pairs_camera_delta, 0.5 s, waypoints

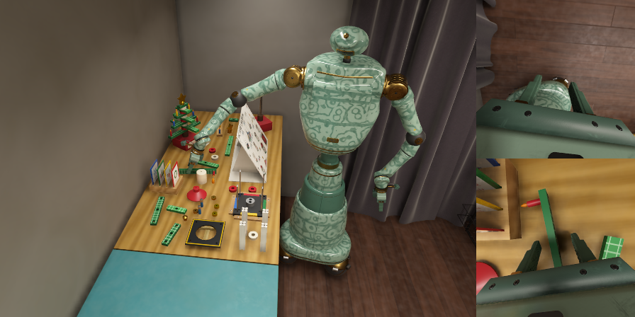R -276 54 1944, -40 76 51, -1 -56 83, 60. L 840 279 2033, 20 82 54, -27 58 -77, 54. Base. Camera 1954, 0 -83 -56

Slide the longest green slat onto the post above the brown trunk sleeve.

R: position x=+0 y=-15 z=+14 rotation rx=-0.4 ry=+0.7 rz=-0.3 | L: position x=+0 y=+0 z=+0 | base forward=+0 left=+0 turn_left=+0.0
